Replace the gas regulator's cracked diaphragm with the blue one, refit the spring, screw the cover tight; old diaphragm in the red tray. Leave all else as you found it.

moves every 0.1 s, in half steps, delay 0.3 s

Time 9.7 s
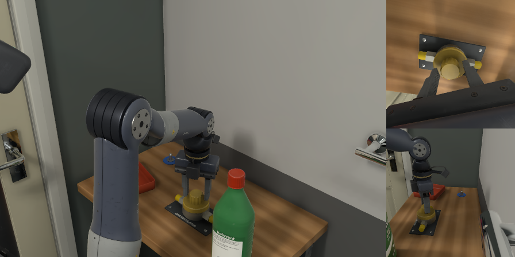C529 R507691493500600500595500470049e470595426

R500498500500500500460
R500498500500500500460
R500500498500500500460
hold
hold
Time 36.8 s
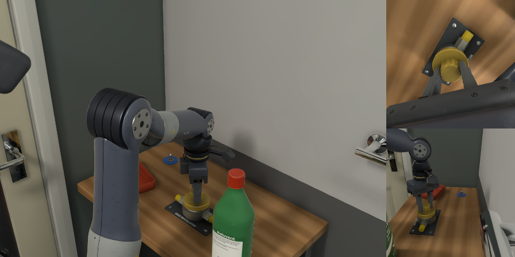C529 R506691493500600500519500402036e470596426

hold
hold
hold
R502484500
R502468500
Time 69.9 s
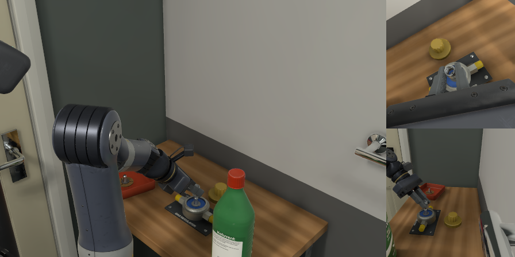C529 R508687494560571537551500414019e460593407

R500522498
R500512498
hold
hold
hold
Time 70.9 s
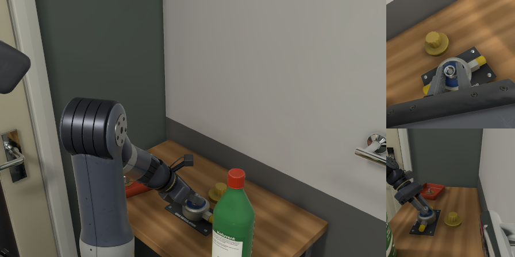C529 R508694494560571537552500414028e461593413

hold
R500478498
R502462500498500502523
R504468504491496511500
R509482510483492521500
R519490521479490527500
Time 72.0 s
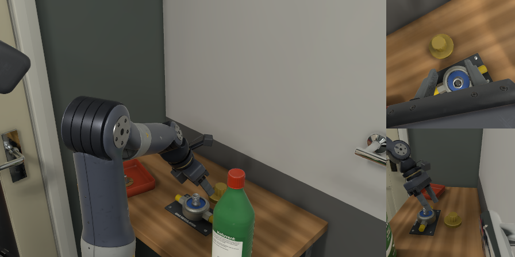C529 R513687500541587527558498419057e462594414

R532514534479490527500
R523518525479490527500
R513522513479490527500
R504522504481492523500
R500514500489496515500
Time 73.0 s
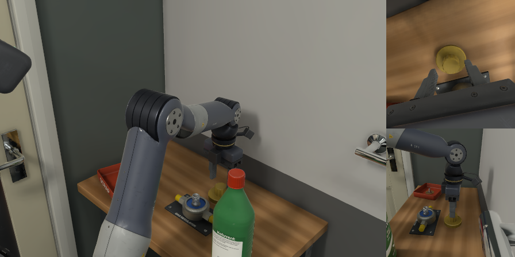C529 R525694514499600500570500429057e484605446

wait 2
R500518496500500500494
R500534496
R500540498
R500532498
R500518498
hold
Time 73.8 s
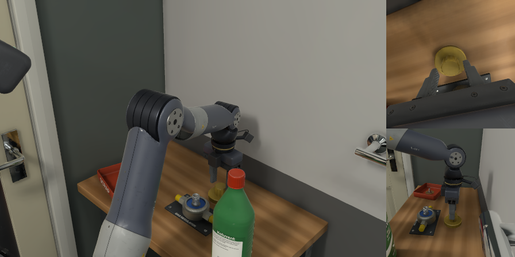C529 R525699513500600500570500429051e485606448

hold
R500498498500500500460
R500498498500500500460
R500498498500500500460
R500500498500500500460
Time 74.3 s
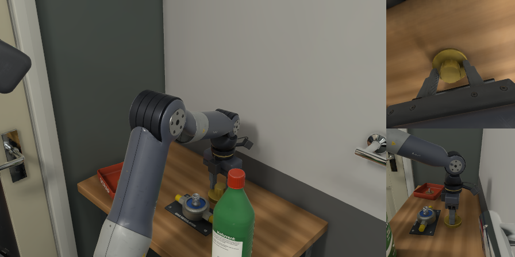C529 R525702513500600500570500429051e485606448

hold
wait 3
R500488498
R498472498
R498450496502498500500
R496432492500496500500
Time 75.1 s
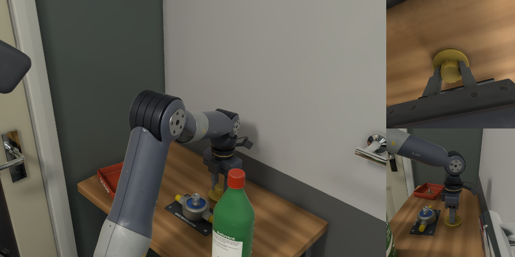C529 R525702513500600499570500429036e485606448

R485418483500494500500
R472420469500494500500
R457440452500494500500
R445466439500492500500
R440488433500494500500
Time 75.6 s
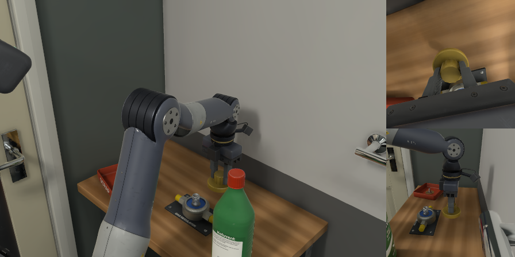C529 R523686511500600500572500431036e480601440

R445502437500496500500
R460514456500496500500
R474520471498496502500
R491514486
hold
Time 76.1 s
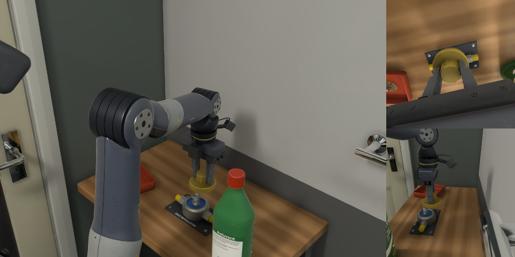C529 R509680496501600500576500434036e470595425

hold
hold
R500506498
R500514498
R500520500
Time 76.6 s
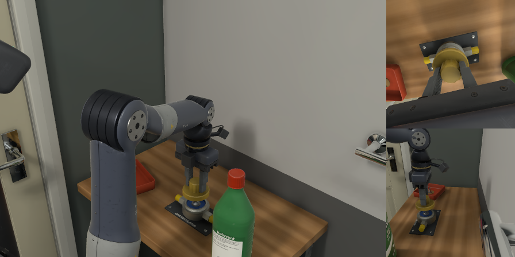C529 R506683493500600500577500436036e468595423

R500524500
R500524498
R500524498
R502520500
R502518500
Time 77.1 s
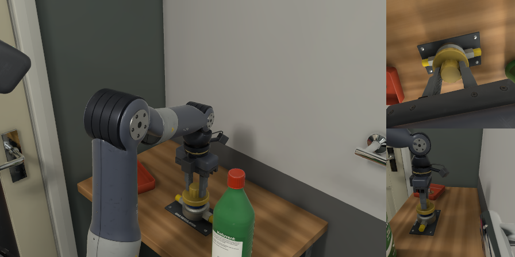C529 R506688493500600499577500436036e469595425

hold
R500502498
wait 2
R500502498500546500500
R500502498500592500500
R500502498500608500500
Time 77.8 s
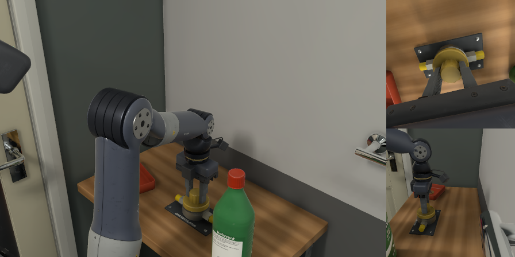C529 R506692493500600500577500436036e470596427

R500502498500612500500
R500502498500610500500
R500502498498612500500
R500502498498612500500
R500502498498610500500
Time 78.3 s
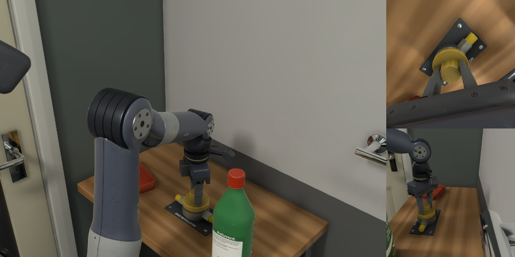C529 R506692493500600500512500401036e470596426

R500502498498612500500
R500502498498612500500
R500502498498612500500
R500502498498612502500
R500500498500612502500
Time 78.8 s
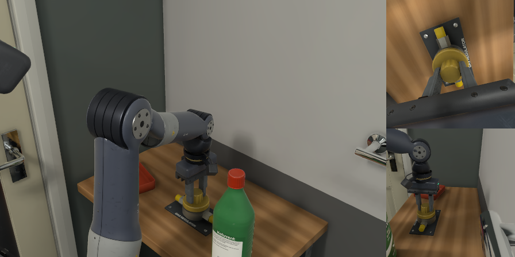C529 R506692493500600500421501439036e470596426

R500500498500612502500
R500500498500610502500
R500500498500610502500
R500500498500612502500
R500500498500610502500
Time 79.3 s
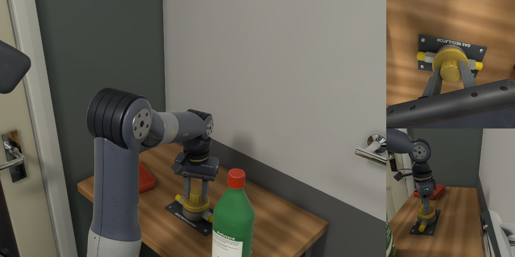C529 R506692493500600500408500539036e470596426

R500500498500610502500
R500500498500608502500
R500500498500608500500
R500500498500610500500
R500500498500612500500
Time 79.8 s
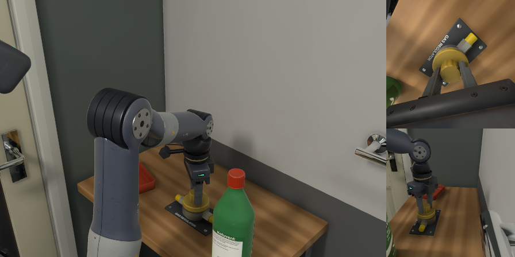C529 R506692493500600500488500599036e470596426

R500500498500610500500
R500500498500610500500
R500500498500610502500
R500500498500608502500
R500500498498604500500
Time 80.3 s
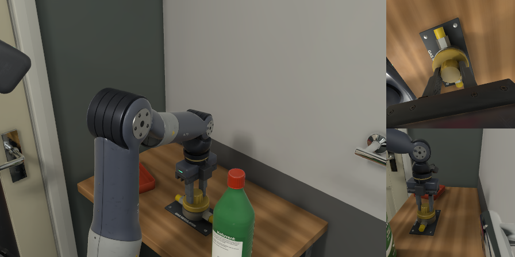C529 R506693493500600500580500560036e470596426

R500500498498570500500
R500500498500532502510
hold
hold
hold
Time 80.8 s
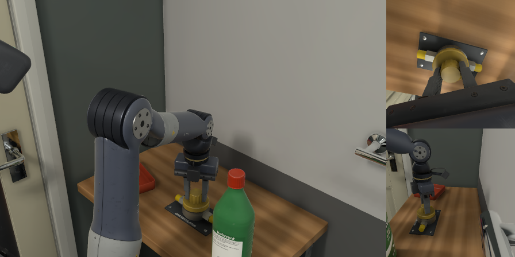C529 R506693493500600500597500474036e470596426

hold
hold
R500498498500454500500
R500498498500408500500
R500500500500392500500
R500500500502390500500
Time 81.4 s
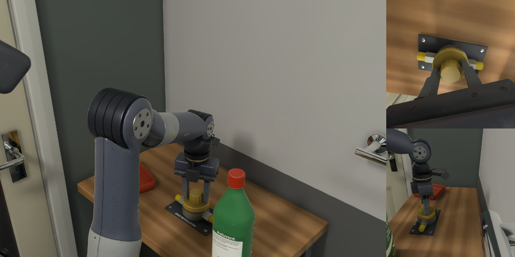C529 R506693493500600500595500470046e470596426

R500500498502390500500
R500498498500392500500
R502498498500392500500
R502500498502390500500
R500500498502390500500
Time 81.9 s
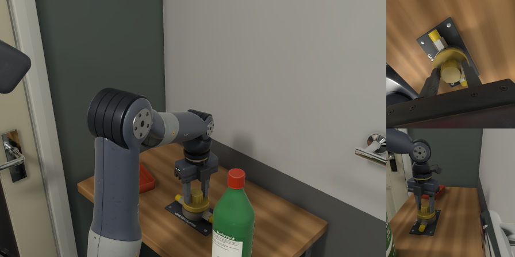C529 R506693493500600500579500562046e470596426

R500500500500390500500
R500500500500388500500
R500498498500390500500
R500498498500390500500
R500500500500390500500
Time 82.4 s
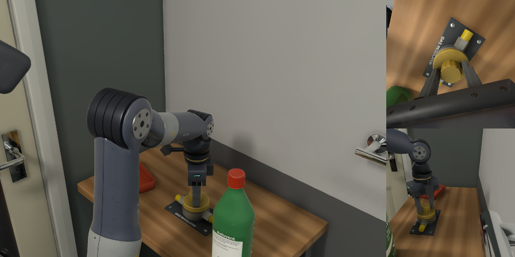C529 R506693493500600500487500599046e470596426

R500500500500390500500
R500498498502390500500
R500498498502390500500
R502500498500390500500
R502500498500388500500
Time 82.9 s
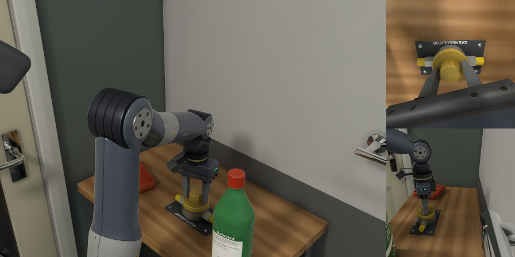C529 R506693493500600500408500538046e470596427

R500500498500390500500
R500500500500392500500
R500500500500390500500
R500498498502390500500
R500498498502390500500
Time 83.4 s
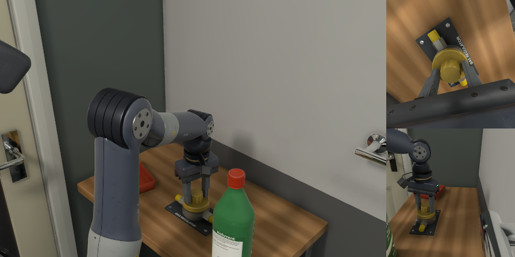C529 R506693493500600500421500439046e470596426

R500500498500390500500
R502500500500390500500
R502498500500392500500
R500498498502396500500
R500500498502430500500
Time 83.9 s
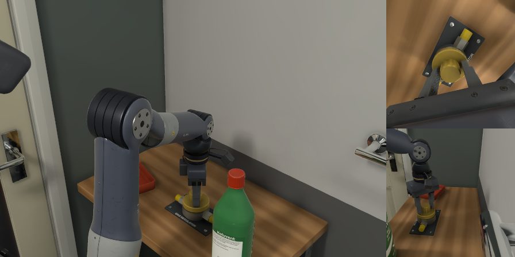C529 R506693493500600500523500403046e470596427

R500500498500468500500
R500500498500488500500
hold
hold
R500498500500500500460
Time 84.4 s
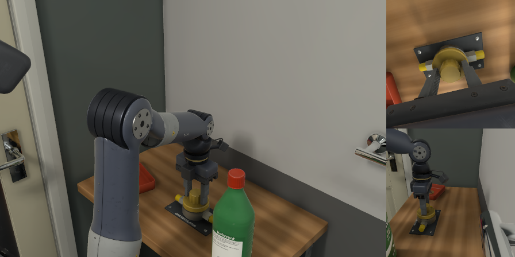C529 R506693493500600500577500436046e470596426

R500498500500500500460
R500500500500500500460
R500500498500502500490
R500500498500502500490
R500500498500500500490
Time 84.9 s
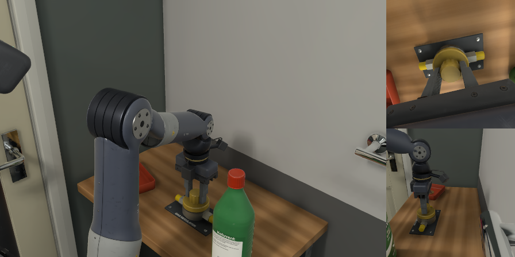C529 R506692493500600500578500437037e470596426

hold
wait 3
R500500498500546500500
R500500498500592500500
R500500498500608500500
R500500498500610500500
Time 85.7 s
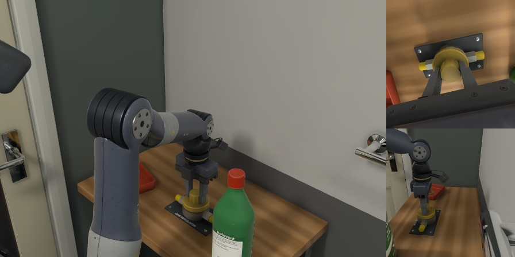C529 R506692493500600500574500433037e470596426

R500500498498610500500
R500500498498610500500
R500500498500610500500
R500500498500610502500
R500500498498610502500
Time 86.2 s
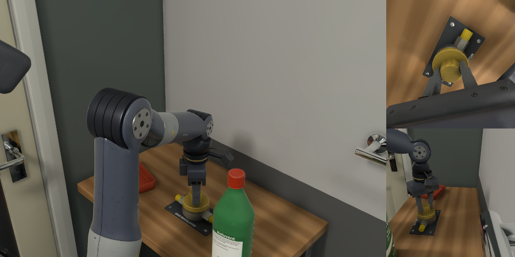C529 R506693493500600500492500400037e470596426

R500500498498610502500
R500500496498610502500
R500500496498610502500
R500500496498612502500
R500500496498610502500
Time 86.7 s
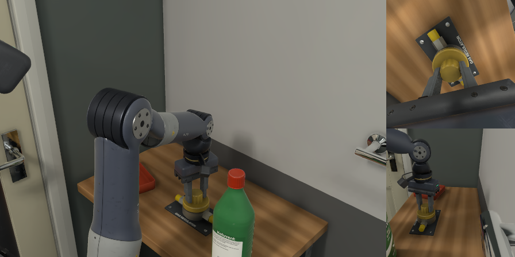C529 R506693493500600500410501457037e470596426

R500498496500610502500
R500498496500610502500
R498498496500610502500
R498498498500610502500
R498498498500610502500
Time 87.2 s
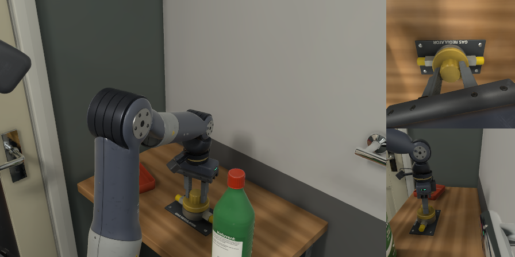C529 R506693493501600500424500565037e470596426

R498498498500610502500
R498498498500612502500
R498498498500610502500
R498498498500610502500
R498498498500610500500
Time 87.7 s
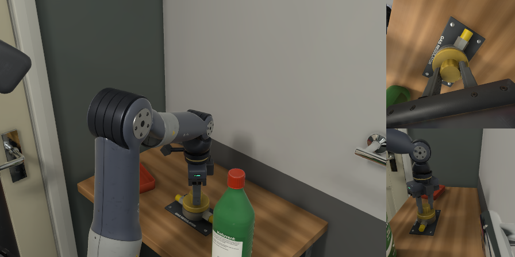C529 R506693493501600500518500598037e470596426

R498498498500610500500
R500498498500612502500
R500498498500610502500
R500498500500602500500
R500498500500570500500
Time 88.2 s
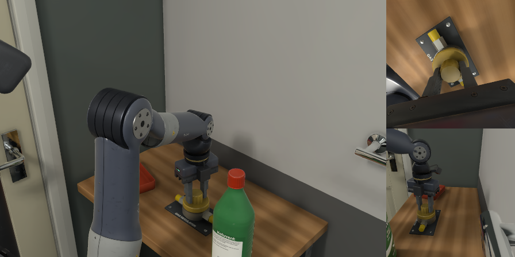C529 R506693493500600500590500544037e470596426

R500498500500534502510
R500498500500512502509
R500498498
hold
hold
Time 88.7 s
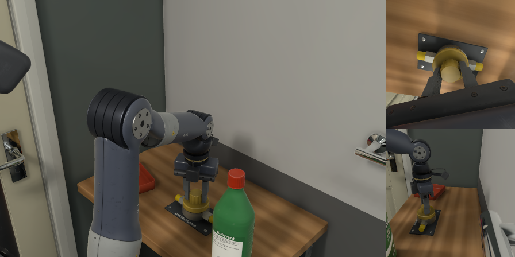C529 R506693493500600500596500471043e470596426

hold
R500500498500454500500
R500500498500408500500
R500500500500392500500
R502498500502390500500
R502498498502390500500
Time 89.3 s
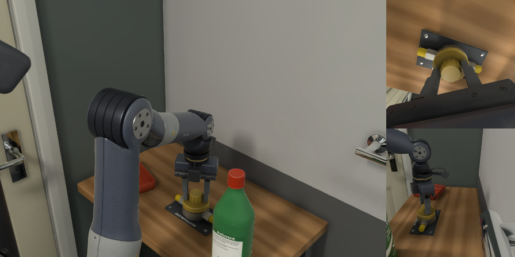C529 R506693493500600500600500493046e470596426

R500498498502388500500
R500500500500390500500
R500500498500390500500
R500500498500392500500
R500498498502392500500
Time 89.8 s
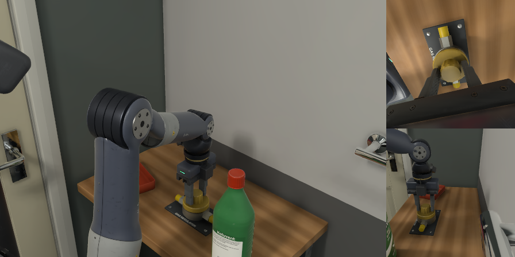C529 R506693493500600500556500583046e470596426

R500500500502390500500
R500500498500390500500
R500500498500390500500
R502498500500392500500
R502498500500392500500
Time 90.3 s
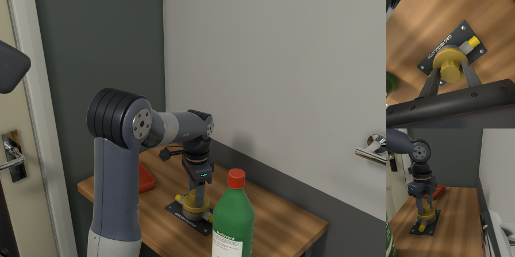C529 R506693493500600500456500590046e470596426

R500500498500390500500
R500500498502390500500
R500498498502390500500
R500498498500388500500
R500500500500390500500
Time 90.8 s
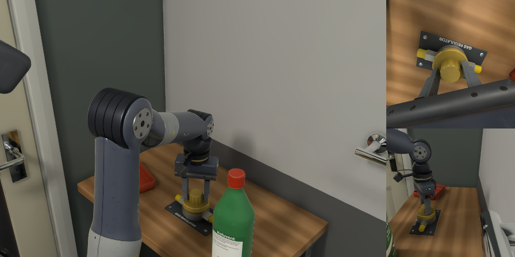C529 R506693493500600500400500508046e470596427

R500500500500390500500
R500500498500390500500
R500500498502390500500
R502500498502390500500
R502498498500390500500
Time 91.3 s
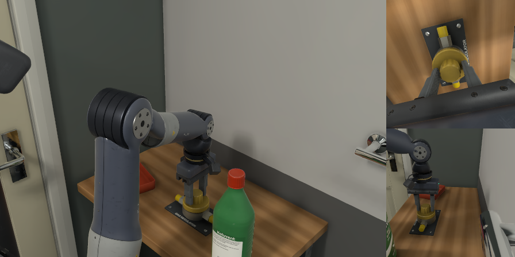C529 R506693493500600500452500412046e470596427

R500498500500390500500
R500500500502390500500
R500500498502398500500
R500498498500430500500
R500498500500468500500
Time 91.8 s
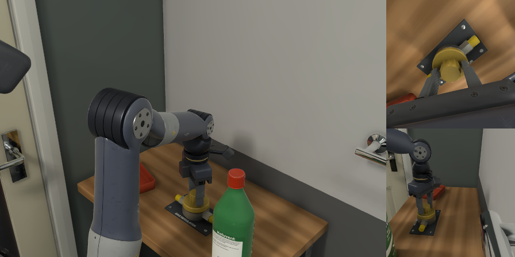C529 R506693493500600500543500409046e470596427

R500500500500488500500
hold
hold
R502498498500500500460
R502498498500500500460
